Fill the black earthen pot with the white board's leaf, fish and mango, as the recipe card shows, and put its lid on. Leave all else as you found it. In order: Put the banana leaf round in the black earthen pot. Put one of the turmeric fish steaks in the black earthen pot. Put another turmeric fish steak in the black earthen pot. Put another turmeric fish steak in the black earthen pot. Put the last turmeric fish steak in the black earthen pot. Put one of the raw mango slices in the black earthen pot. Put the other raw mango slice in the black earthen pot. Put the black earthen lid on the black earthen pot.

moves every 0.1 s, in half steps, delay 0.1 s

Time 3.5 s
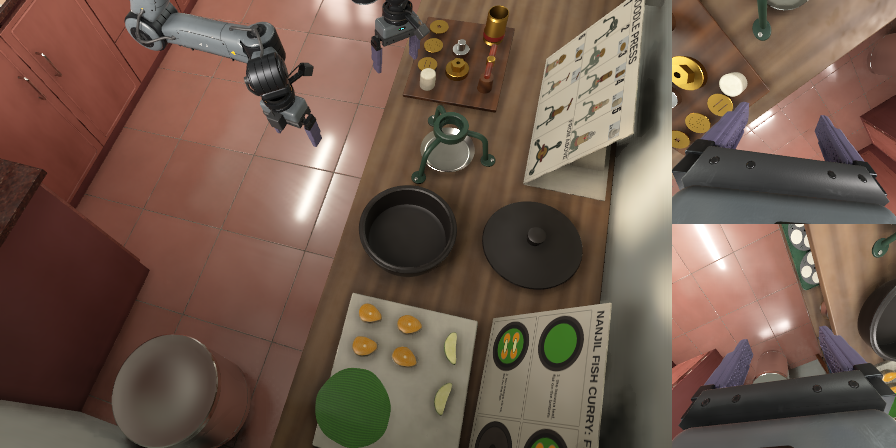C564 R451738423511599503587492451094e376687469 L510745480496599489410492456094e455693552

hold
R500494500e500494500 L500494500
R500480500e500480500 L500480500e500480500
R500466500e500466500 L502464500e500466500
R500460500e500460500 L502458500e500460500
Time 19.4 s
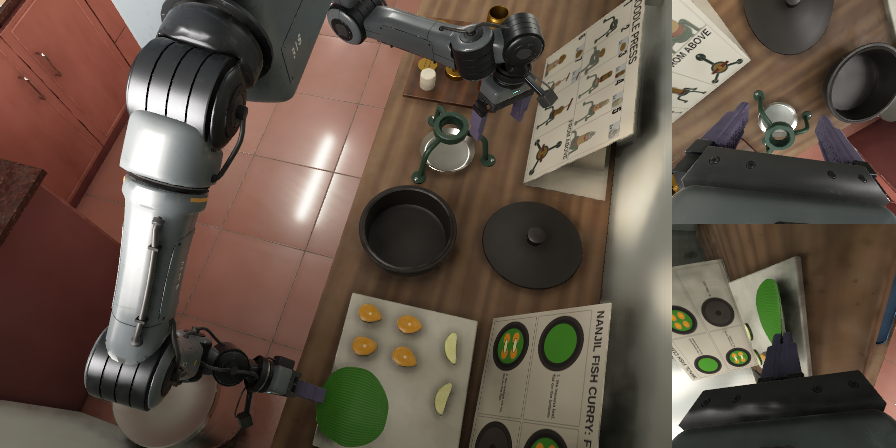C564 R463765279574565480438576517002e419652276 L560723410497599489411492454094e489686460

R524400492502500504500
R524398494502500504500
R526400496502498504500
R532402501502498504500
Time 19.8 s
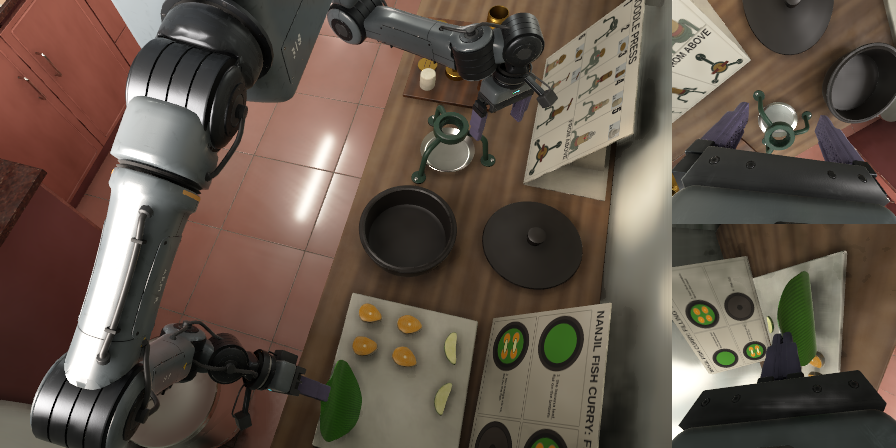C564 R469743277571568481434573517002e421631263 L560723410497599489411492454094e489686460

R538406513502500504500
R547424537502496504500
R557442557502492502500
R561466575502492500500
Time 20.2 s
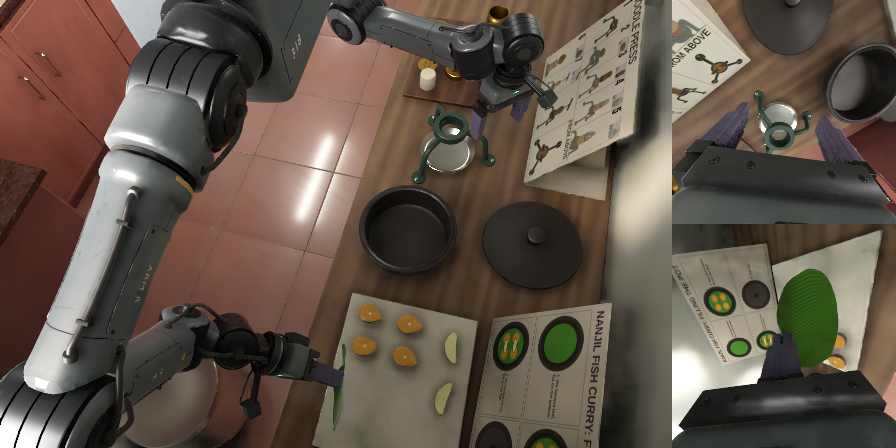C564 R478725283569571483431571517002e423613257 L560723409497599489411492454094e489686460

R561486585500490498500
R560496589500490498500
R560498589500490500500
R560500589500488500500e514570516
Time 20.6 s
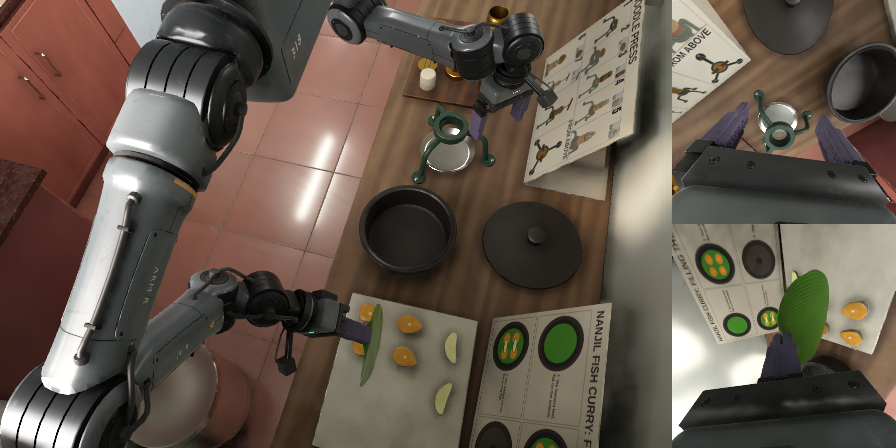C564 R491721301570570488431571512002e424619258 L560723410497599489411492454094e489686460

R558500589500488500500e520574520
R558500589500490500500
R558500589500490500500
R560500589500490500500
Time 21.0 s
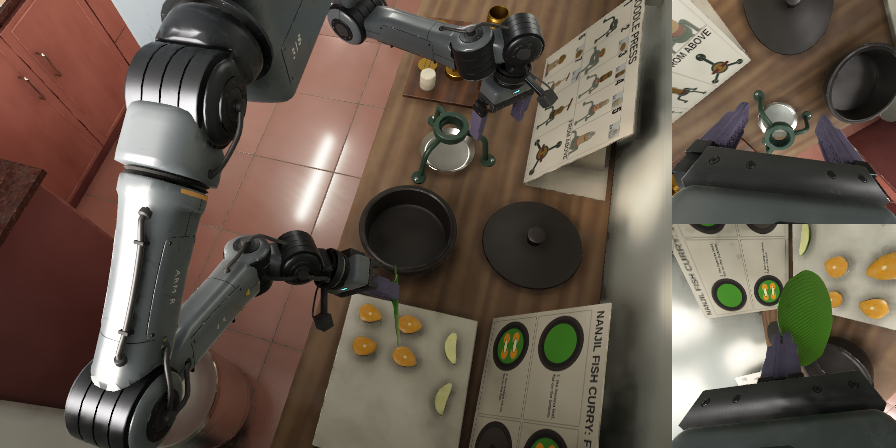C564 R504721321571570494430571506002e427636263 L560723409497599489411492454094e489686460

R560500589500488500500
R558500589500488500500
R558500589502490500500e543572551
R558500589502490500500e551568555
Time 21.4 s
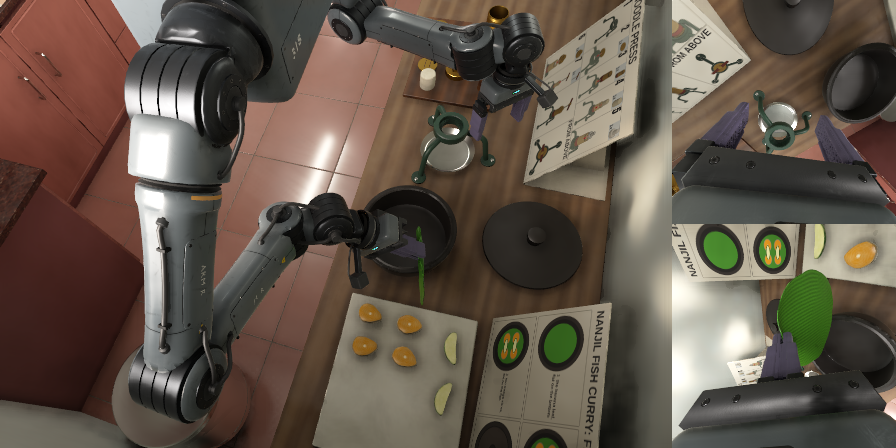C564 R518721341571570500430571500002e433654273 L560723409497599489411492454094e489686460

R558500589500490500500e551564559
R558498589500490500500
R559498587500490500500
R551500577500490500500
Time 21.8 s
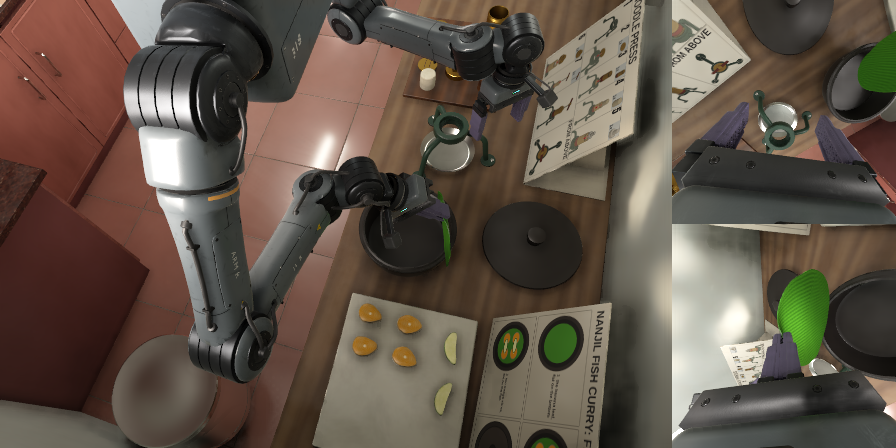C564 R531721361571570505430571495002e445669286 L560723410497599489411492454094e489686460

R543500567500490500500
R531498549
R521498530500496500500
R510500514
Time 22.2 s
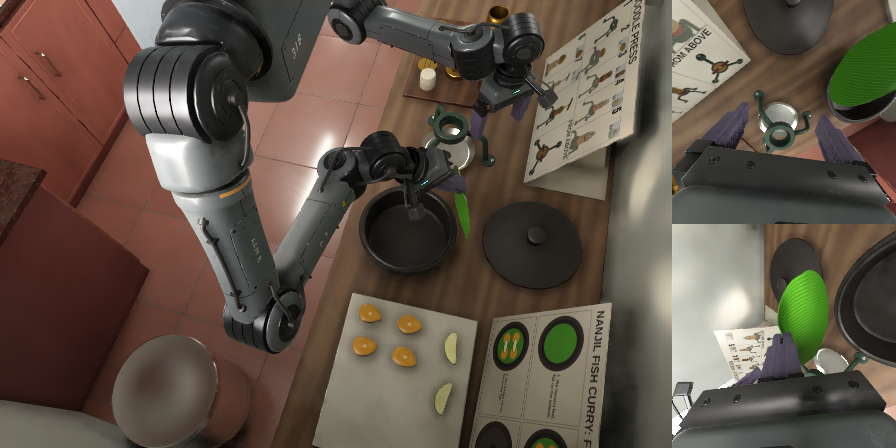C564 R539721374571570509430571491002e453676297 L560723410497599489411492454094e489686460

hold
hold
hold
hold
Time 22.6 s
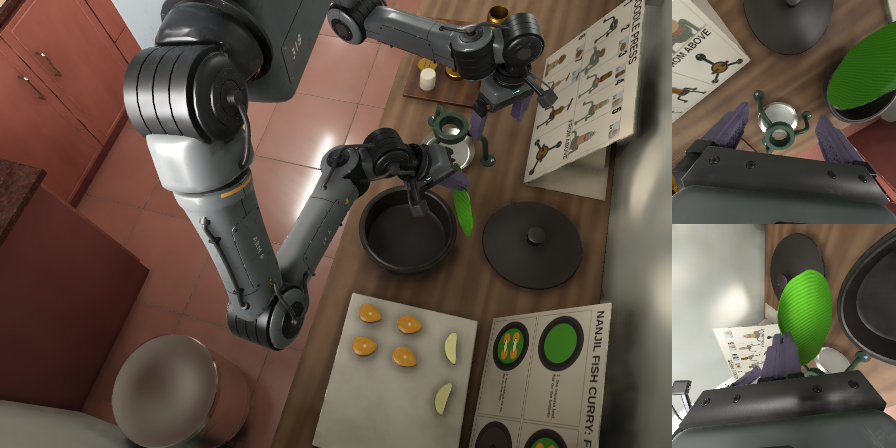C564 R540721375571570509430571490002e455676299 L560723410497599489411492454094e489686460

hold
hold
hold
R500504500
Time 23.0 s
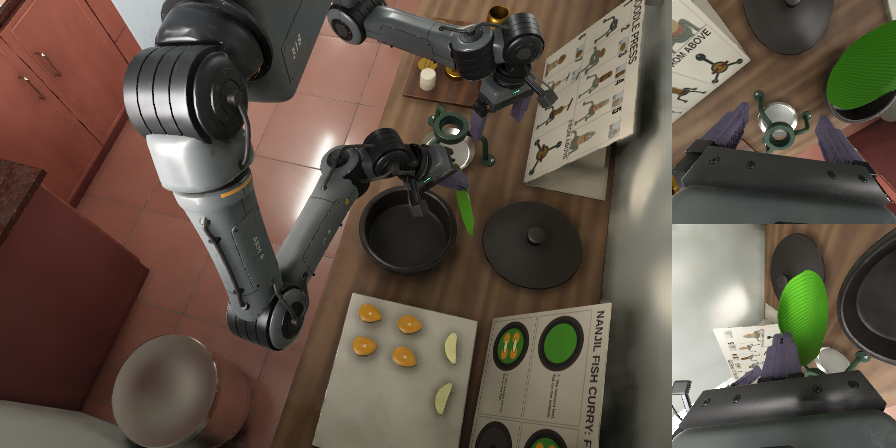C564 R540721375571570509430571490002e454676299 L560723410497599489411492454094e489686460

R498524500
R496546498500500502500
R480566496500500504500
R462580493500500506500
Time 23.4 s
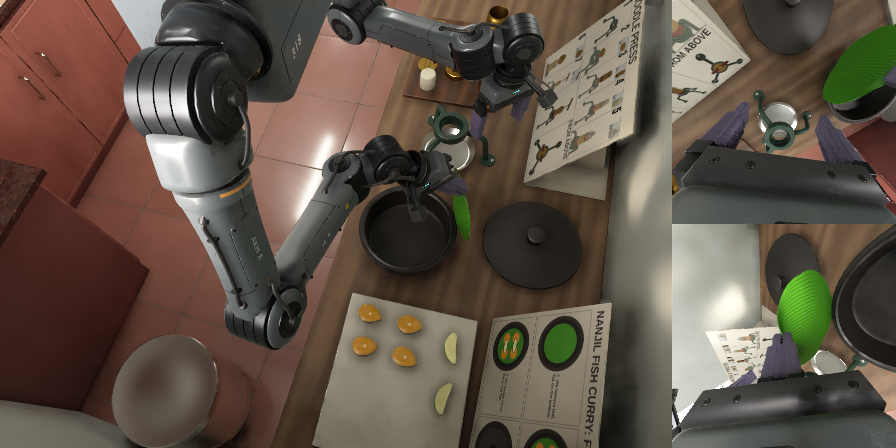C564 R539728375570571509430571491002e453677299 L560723410497599489411492454094e489686460

R440578493500500510500
R424570491498500514500e470496491
R418564489498500514500
R418566489498500516500
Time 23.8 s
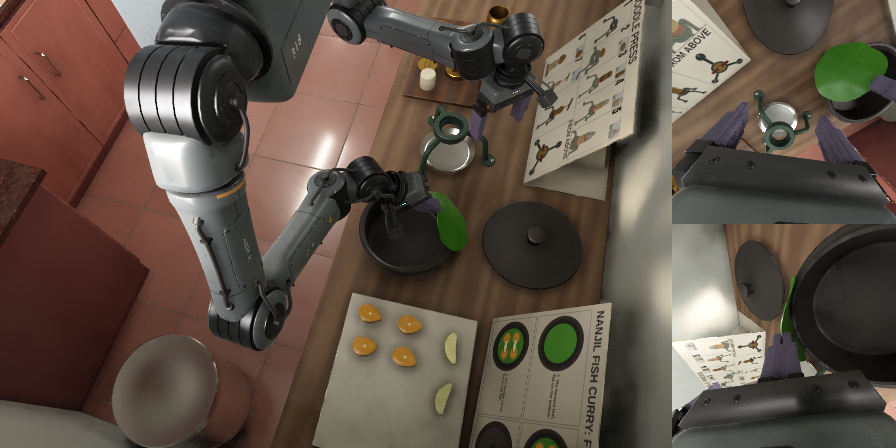C564 R528743373565575509425566490002e447677299 L560723410497599489411492454094e489686460

R422568491498500522500
R426568491498500528500
R432568491495500532500
R436566491495500532500
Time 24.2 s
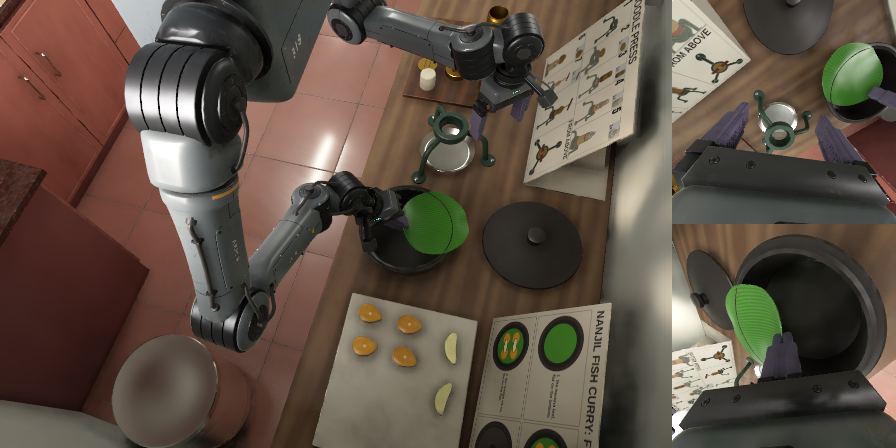C564 R508760371550587507414550489002e441676298 L560723410497599489411492454094e489686460

R450552495498498526500
R466536495498498518500
R482518498500500510500
hold
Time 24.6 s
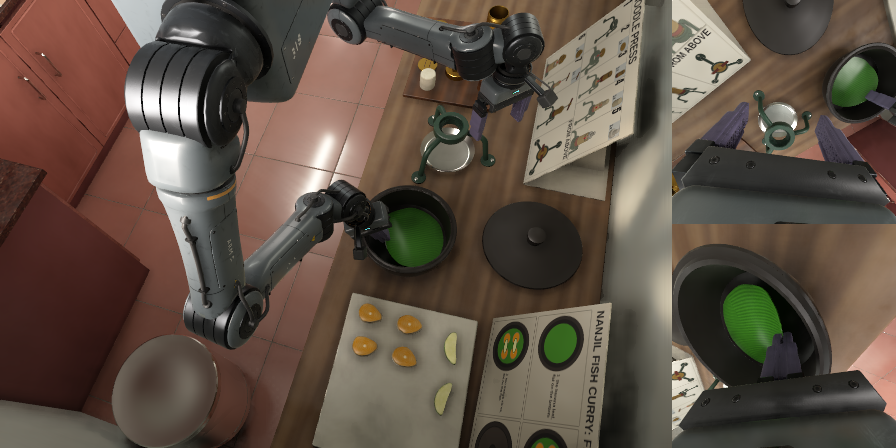C564 R499770369534594505407535487002e438676300 L560723409497599489411492454094e489686460

R500500500
hold
R500500500498500500511
hold
R500500500500500500500
